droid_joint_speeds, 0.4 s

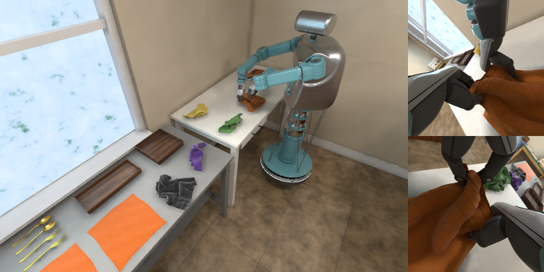R joints 75 16 -91 78 78 -60 -18, 472 -21 853, -5 -29 -96, 18 94 -29, 2, tips 17 39 123, 21 57 126, 6 57 125. L joints 80 7 -106 113 42 -116 140, 391 42 910, 9 7 -99, -82 -55 -12, 1, tips 17 -43 122, 22 -60 126, 4 -58 125. Torso joints 338. Base. Camera 423 1509 1759, 18 -74 -65, -98 -20 -4

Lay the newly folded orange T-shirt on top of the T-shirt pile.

[0.00, 0.17, 0.14, 0.18, 0.11, 0.09, -0.15, 1.00, 0.000, 0.000, 0.000, 0.000, 0.000, 0.000, 0.000, 0.000, 0.000, 0.00, 0.00, 0.00, 0.00, 0.00, 0.00, 0.00, 1.00, 0.000, 0.000, 0.000, 0.000, 0.000, 0.000, 0.000, 0.000, 0.000, 0.000, 0.000, 0.000, 0.000]
